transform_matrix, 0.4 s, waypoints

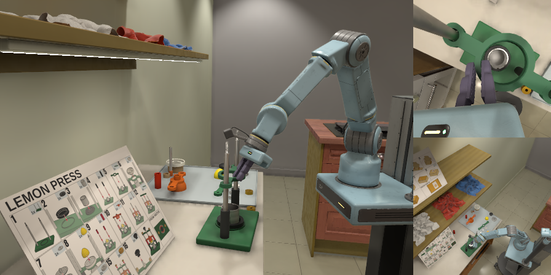R 585 293 186, 54 21 -82, 36 -93 0, 10. Base. Camera 733 1178 495, -6 -97 -22, -100 6 1
matrix: 0.762 0.364 0.535 0.585 0.295 -0.931 0.213 0.293 0.576 -0.005 -0.817 0.186; gripper: 0.010
base: 0.000 0.000 0.000

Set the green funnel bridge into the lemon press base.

matrix: 0.761 0.364 0.536 0.585 0.295 -0.931 0.213 0.293 0.577 -0.004 -0.817 0.132; gripper: 0.007
